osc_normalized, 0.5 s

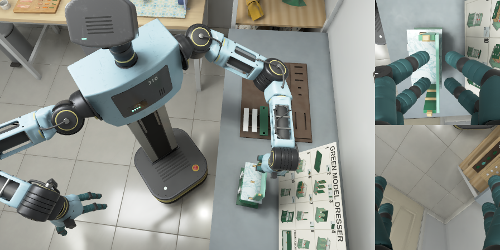R 315 -355 438, 0 0 -100, 0 100 0, 112, tips 19 -66 131, 19 66 131, -19 66 131, -19 -66 131. L 500 247 267, -13 11 -98, 73 68 -2, 17, tips 19 16 131, 19 -17 131, -19 -16 131, -19 17 131. Base. Camera 606 -94 1261, -38 17 -91, 55 83 -7

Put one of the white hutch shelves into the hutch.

[0.000, 0.000, 0.000, 0.000, 0.000, 0.000, -1.00, 0.000, 0.000, 0.000, 0.000, 0.000, 0.000, 0.000, 0.000, 0.000, 0.000, 0.000, 0.000, -0.139, 0.082, 0.002, -0.009, -0.015, 0.013, 0.47, 0.000, 0.043, 0.000, 0.000, -0.037, 0.000, 0.000, -0.039, 0.001, 0.000, 0.032, 0.000, 0.000, 0.000, 0.000]
